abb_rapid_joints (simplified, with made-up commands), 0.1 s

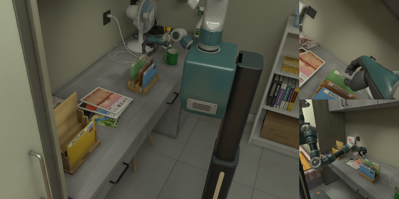R joints -24 40 49 106 64 -55 -17, 412 -541 1012, 37 -4 -93, 92 -14 38, 13, tips 15 33 124, 23 61 126, 6 61 125, -10 40 66, -22 39 60. Torso joints 787. Base. Camera -4 965 1808, 20 -79 -58, -96 -28 6
MoveAbsJ [-23.9,39.7,48.8,106.5,64.4,-54.5,-17.5], v10, fine, tool0;
g_MoveTo 13.0;
Set_thumb [14.7,32.8,124.1];
Set_index [23.3,60.6,125.6];
Set_middle [6.1,61.2,125.0];
Set_ring [-9.9,40.3,65.8];
Set_little [-21.6,38.9,59.7];
Set_torso [786.8];
Set_base [0.0,0.0,0.0];

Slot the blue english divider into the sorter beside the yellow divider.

MoveAbsJ [-22.7,37.1,48.5,94.8,74.4,-47.2,-35.3], v500, fine, tool0;
Set_thumb [14.9,33.5,124.1];
Set_middle [6.1,60.6,125.3];
Set_ring [-9.9,40.3,65.7];
Set_little [-21.2,39.4,59.3];
